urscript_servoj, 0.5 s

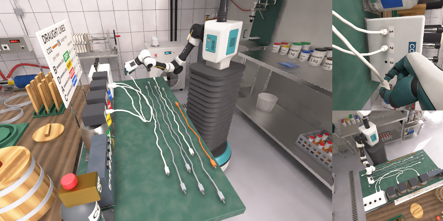R joints 14 24 105 -10 -74 -17, 504 -465 932, 6 -69 -72, 100 9 0, 4, tips 15 34 124, 16 60 125, 7 45 63, -10 42 56, -22 42 51. Torso joints 344. Base. Camera 1027 767 1444, -49 -67 -56, -80 60 -1
servoj([0.2487, 0.4234, 1.8285, -0.1775, -1.2830, -0.2929])
rq_move(244)
set_thumb([0.015, 0.034, 0.124])
set_index([0.016, 0.060, 0.125])
set_middle([0.007, 0.045, 0.063])
set_ring([-0.010, 0.042, 0.056])
set_little([-0.022, 0.042, 0.051])
set_torso([0.344])
set_base([0.000, 0.000, 0.0000])

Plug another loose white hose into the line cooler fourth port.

servoj([0.2590, 0.4022, 1.8298, -0.1971, -1.2917, -0.3070])
rq_move(255)
set_thumb([0.019, 0.065, 0.109])
set_index([0.022, 0.029, 0.109])
set_ring([-0.010, 0.041, 0.057])
set_little([-0.021, 0.041, 0.051])
set_base([-0.020, -0.045, -0.0032])
